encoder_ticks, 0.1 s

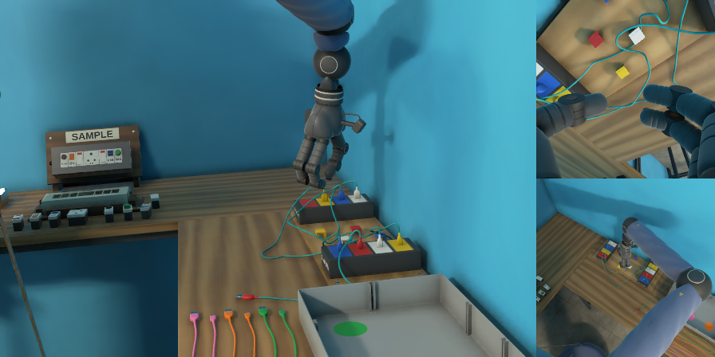R joints 86 23 -104 84 -68 6 -71, 815 -34 144, -8 16 -98, -75 -66 -5, 37, tips 0 -32 159, 15 28 160, -15 28 160. Torso joints 863. Base. Camera 340 -1481 537, 23 94 -24, 97 -25 -6
3021,2315,869,3002,1271,2111,1243,37,0,-32,159,15,28,160,-15,28,160,863,0,0,2048

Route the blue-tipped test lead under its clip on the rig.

2992,2314,906,2984,1240,2078,1482,29,0,-29,159,15,23,160,-15,23,160,869,0,0,2048
